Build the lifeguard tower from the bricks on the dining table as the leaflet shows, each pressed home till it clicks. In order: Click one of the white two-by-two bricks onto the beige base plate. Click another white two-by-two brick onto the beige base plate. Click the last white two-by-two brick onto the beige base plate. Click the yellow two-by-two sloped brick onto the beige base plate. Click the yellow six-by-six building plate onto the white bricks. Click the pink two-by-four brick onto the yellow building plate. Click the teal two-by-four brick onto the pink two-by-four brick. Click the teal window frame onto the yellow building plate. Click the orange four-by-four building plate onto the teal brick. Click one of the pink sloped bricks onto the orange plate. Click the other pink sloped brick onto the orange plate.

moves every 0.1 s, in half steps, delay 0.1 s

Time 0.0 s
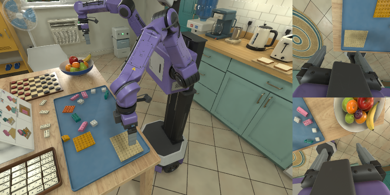C539 R390603545500600500461500592094e470541519 L485626347500600500461500592094e520538416

hold
B500500503
B499500510
B497500520
L501500499 B496500531
R502498496 L504500499 B495500542
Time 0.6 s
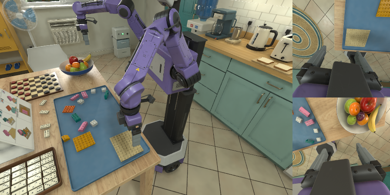C539 R388603538500600500457500590094e469541516 L492626345500600500457500590094e524538416

L504500499 B494500551
B493500560
L504500499 B492500567
R501498499 B491499574
B490499579
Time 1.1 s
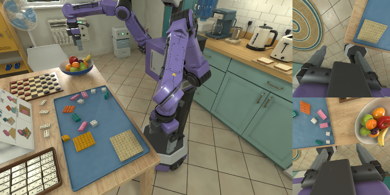C539 R384603509500600500441500581094e468541504 L522626338500600500441500581094e537538414

R501498499 B490499583
B490499586
B489499588
R500500500 B489499589
B489499587
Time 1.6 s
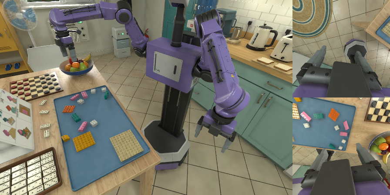C539 R389603458500600500418500558094e471541478 L575626341500600500418500558094e567538418

B490499585
R500500500 B490499581
B491499577
B491499570
B492499563
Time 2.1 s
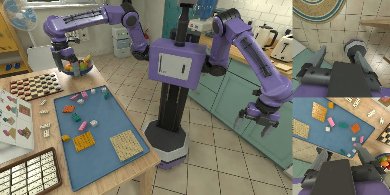C539 R405603421500600500407500535094e477541463 L614626354500600500406500535094e585538426

R500500503 B493499555
B495500546
B496500536
R496500501 L496500498 B497500526
B498500516
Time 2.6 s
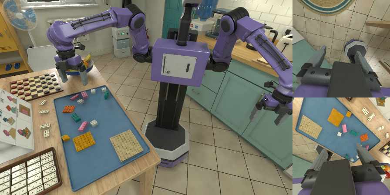C539 R420603400500600500402500519094e485541452 L637626368500600500402500519094e598538435

R496500504 L496498498
hold
hold
hold
hold
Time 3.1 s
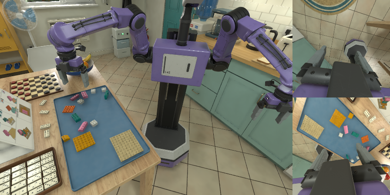C539 R421603398500600500402500518094e487541451 L639626370500600500402500517094e600538436

hold
R495510510
R488526522500502500460
R469562554500508500460
R449596589500512500460
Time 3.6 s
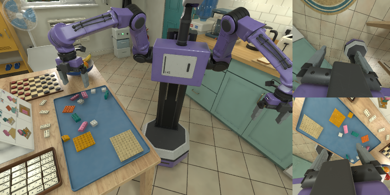C539 R421605399500600500402500518079e487541451 L639626370500600500402500517094e600538436

R433628624500516500486e472502505
R421644646500518500500e455506504
R416652656500520500500e436514502
R415654660500522500500e415522503
R413656662501522501500
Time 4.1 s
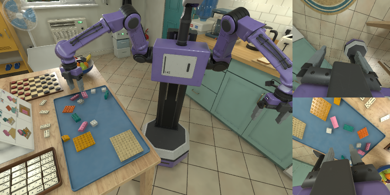C539 R407629423501600499404501529050e480541452 L639626370500600500402500517094e600538436

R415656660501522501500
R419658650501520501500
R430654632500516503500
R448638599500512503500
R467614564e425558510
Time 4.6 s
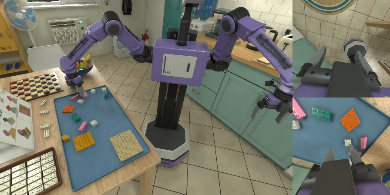C539 R392659451501600499409501541050e458549455 L639626370500600500402500517094e600538436

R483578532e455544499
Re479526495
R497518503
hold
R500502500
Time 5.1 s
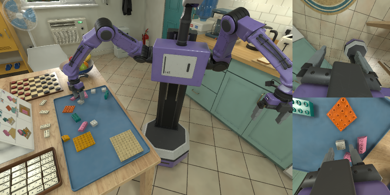C539 R389672457500600500410500543050e448557456 L639626370500600500402500517094e600538436

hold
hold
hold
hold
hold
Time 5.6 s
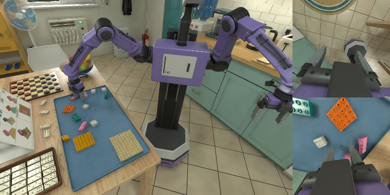C539 R389672457500600499410500543050e448557456 L639626370500600500402500517094e600538436

R509498492500496500500
R519498479500490500500
R542498455500478500500
R564500434501468499500
R570500429503464500500
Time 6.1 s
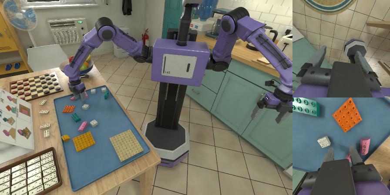C539 R392672454500600499407500537050e449556456 L639626370500600500402500517094e600538436

R563500435501468501500
R541500459500478500500
R522500477
hold
hold
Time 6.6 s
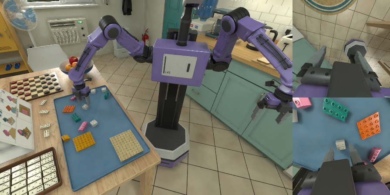C539 R402672444500600500402500521050e456553452 L639626370500600500402500517094e600538436

hold
hold
R500504500
R500510500
R500526500
R500538500
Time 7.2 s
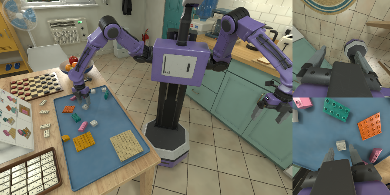C539 R402673443500600500402500521050e456554452 L639626370500600500402500517094e600538436

R500542500
R500538500
R500526500
R500514500500502500470
hold
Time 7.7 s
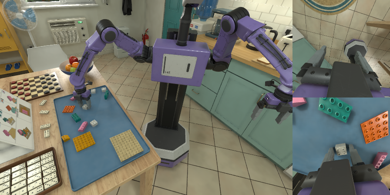C539 R402680443500600500402500521047e452558451 L639626370500600500402500517094e600538436

hold
R500500500500500500500
R500498500
R500486500
R501470499
R509450495500498500500
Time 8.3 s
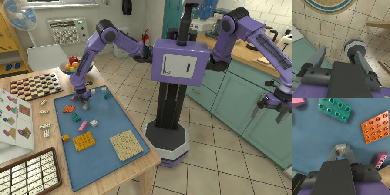C539 R402679443500600500402500521030e452558451 L639626370500600500402500517094e600538436

R522438485500494500500
R551446463500486500500e563460488
R581466440500476500500
R614484417500468500500
R632496404500462500500
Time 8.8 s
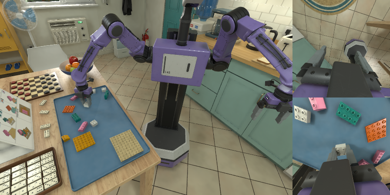C539 R409670438500600500401500514030e461551450 L639626370500600500402500517094e600538436

R642498397501460499500
R646500395501458499500
R648500394501458499500e597494469
R649500393499458499500e597500472
R649500393499460499500
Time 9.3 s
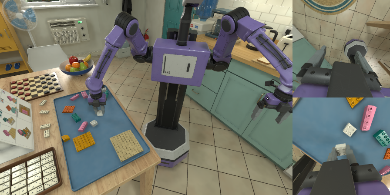C539 R436670418499600501401499487030e478547444 L639626370500600500402500517094e600538436

R649500393499460499500
R649500393499458499500
R646502393500458497500
R637506401500462497500e553520480
R620512412499466499500e529520481
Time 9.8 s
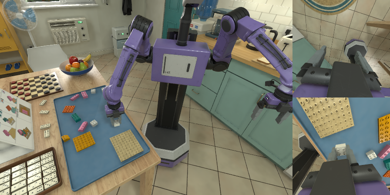C539 R467670395499600501409500458030e498550439 L639626370500600500402500517094e600538436

R588520436499476499500e509520480
R555528459499484499500e498522480
R526524478
hold
hold
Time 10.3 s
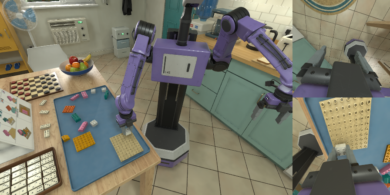C539 R478674387500600500414500448030e500553436 L639626370500600500402500517094e600538436

hold
R500500500
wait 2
R500502500
R500504500
R499510499
R499514499
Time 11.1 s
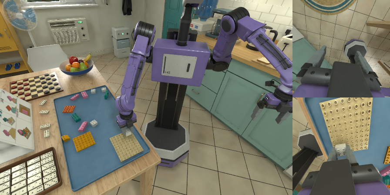C539 R479675387500600500414500448030e499554435 L639626370500600500402500517094e600538436

R499516499
R500514500
R500516500
R501518501
R500520500
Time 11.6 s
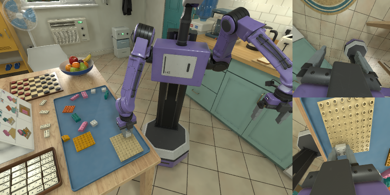C539 R479677387500600500414500448030e499556434 L639626370500600500402500517094e600538436

R500520500
hold
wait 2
R500508500
R500500500500500500510
R500500500500500500508
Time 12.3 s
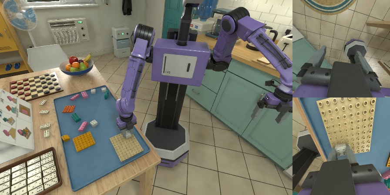C539 R479678387500600500414500448030e498557433 L639626370500600500402500517094e600538436

hold
hold
R501494501
R500486500
R499470501
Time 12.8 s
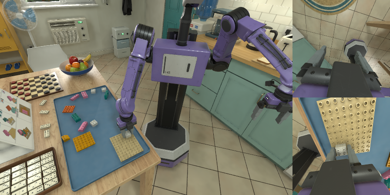C539 R479678387500600500414500448038e498556434 L639626370500600500402500517094e600538436

R493440507500504500500
R484412521500510500511
R460412548500526500500
R434430579500542500500
R406460605500558500500e479454550
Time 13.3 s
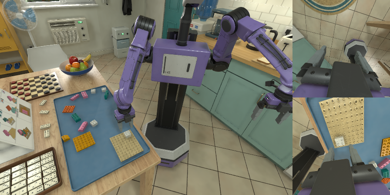C539 R475666390500600499411499454049e499549440 L639626370500600500402500517094e600538436

R386482621501570499500e468464541
R376494631501576499500
R376500636503578500500
R384502642501576501500
R394502647501576501500
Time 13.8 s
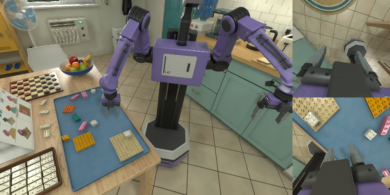C539 R454662413500600500400500499049e492541449 L639626370500600500402500517094e600538436

R403500651501576501500
R410500656501578501500
R419500662501578501500e452490537
R427502665503578500500
R438502671503578500500
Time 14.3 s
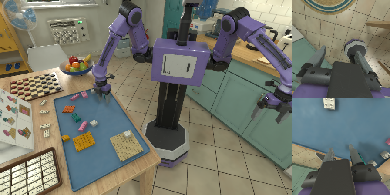C539 R436662442500600499412501547049e482538457 L639626370500600500402500517094e600538436

R448500675503578500500
R456500681501578501500
R461502683501576501500e446500548
R464512674503572500500e435514533
R463526656503566500500e423528517
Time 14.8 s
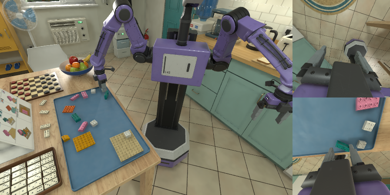C539 R426662476501600499446501584049e471536467 L639626370500600500402500517094e600538436

R470546617504550502500e416538510
R478558579504534502500e418540514
R487552545e439532514
R494534522e463520510
R497516508e484510504
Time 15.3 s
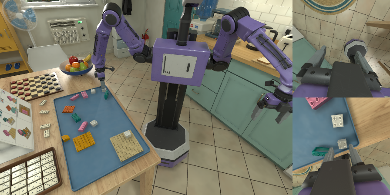C539 R422671494501600500472500596049e457542471 L639626370500600500402500517094e600538436

Re496504501
hold
hold
hold
R500504500500502500500
R500510500
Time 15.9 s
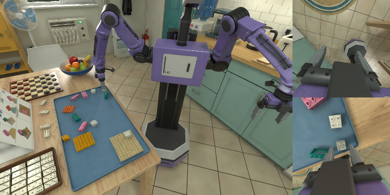C539 R421672495500600501472500596049e455544472 L639626370500600500402500517094e600538436

R500526500
R500538500
R500542500
R501538501
R500524500
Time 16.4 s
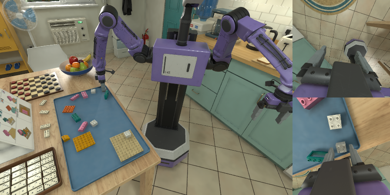C539 R421677495500600501473500596049e451546474 L639626370500600500402500517094e600538436

R500512500499500501470
hold
hold
hold
R500498500
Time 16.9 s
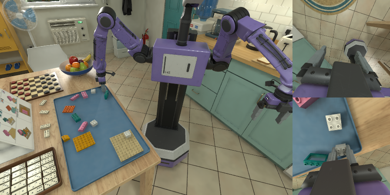C539 R421680495500600500473500596030e448547477 L639626370500600500402500517094e600538436

R500488500
R501470499
R503436492500498500500
R509406478500492500500
R520398443500478500500e618452424
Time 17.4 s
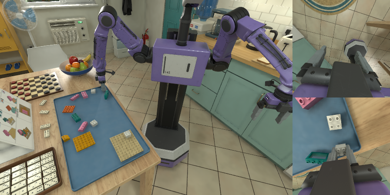C539 R421676495500600500473500596030e451545475 L639626370500600500402500517094e600538436

R531408402501462499500
R539440364501448499500
R540468339501438499500
R539488326500434497500
R541496322499430499500e571506453
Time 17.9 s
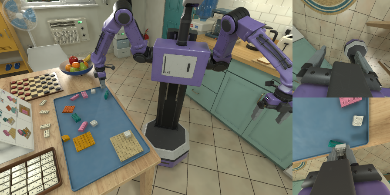C539 R426661477499600501451499587030e474538461 L639626370500600500402500517094e600538436

R545500320499430499500e564510457
R553500323499430499500e561512459
R565500327499432499500e558514465
R573500332497432497500e558516468
R580500337497430497500
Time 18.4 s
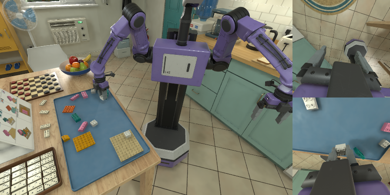C539 R435660443499600502418498557030e487540452 L639626370500600500402500517094e600538436

R588502340497430497500
R595500344499430499500
R604502347499430499500
R615500353499430499500e532516481
R625502358499430499500e516514485
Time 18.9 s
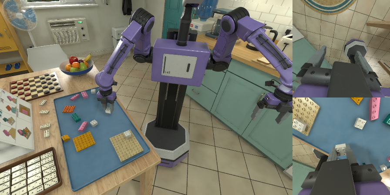C539 R451660413499600501401499515030e498544446 L639626370500600500402500517094e600538436

R631504362497432497500e501514483
R631512365497432497500e499524470
R626534368497434497500e490544452
R616560375499438499500e491564435
R591574398499450499500e492572436
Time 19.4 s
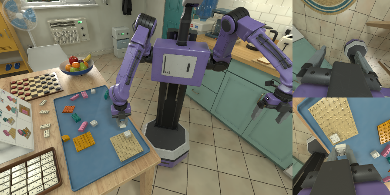C539 R474662387500600501404500471030e500548441 L639626370500600500402500517094e600538436

R562572425497466500500
R534552457496480498500
R516530479
hold
hold
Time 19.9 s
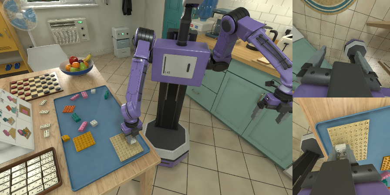C539 R486674373500600500414500449030e499559431 L639626370500600500402500517094e600538436

hold
hold
R500502500
R500504500
R500510500
R500514500
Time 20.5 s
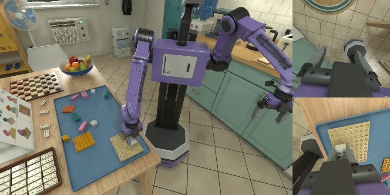C539 R487675373500600500414500449030e499560431 L639626370500600500402500517094e600538436

R500516500
R500514500
R500516500
R500518500
R500520500
